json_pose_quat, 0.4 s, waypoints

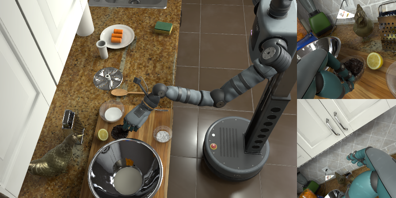R 315 -2 1488, 29 93 -23, 96 -27 13, 96, tips 15 -12 123, 21 106 124, 4 106 125, -13 107 122, -28 104 102. L 637 388 1023, 37 8 -92, -51 -82 -27, 0, tips 14 -36 125, 23 -48 125, 8 -51 125, -10 -40 59, -21 -40 53. Camera 418 1030 2169, 10 -57 -82, -99 -11 -4
{"right": {"position": [0.315, -0.002, 1.488], "rotation": [0.334, -0.601, -0.506, -0.521], "gripper": 0.096, "thumb": [0.015, -0.012, 0.123], "index": [0.021, 0.106, 0.124], "middle": [0.004, 0.106, 0.125], "ring": [-0.013, 0.107, 0.122], "little": [-0.028, 0.104, 0.102]}, "left": {"position": [0.637, 0.388, 1.023], "rotation": [0.095, -0.938, 0.286, -0.169], "gripper": 0.000, "thumb": [0.014, -0.036, 0.125], "index": [0.023, -0.048, 0.125], "middle": [0.008, -0.051, 0.125], "ring": [-0.010, -0.040, 0.059], "little": [-0.021, -0.040, 0.053]}}

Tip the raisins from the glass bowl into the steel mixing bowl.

{"right": {"position": [0.315, -0.003, 1.488], "rotation": [0.334, -0.600, -0.506, -0.522]}, "left": {"position": [0.640, 0.375, 1.087], "rotation": [0.096, -0.938, 0.287, -0.169], "thumb": [0.019, -0.068, 0.110], "index": [0.019, -0.036, 0.119], "middle": [0.005, -0.037, 0.117], "ring": [-0.010, -0.042, 0.056], "little": [-0.021, -0.041, 0.052]}}
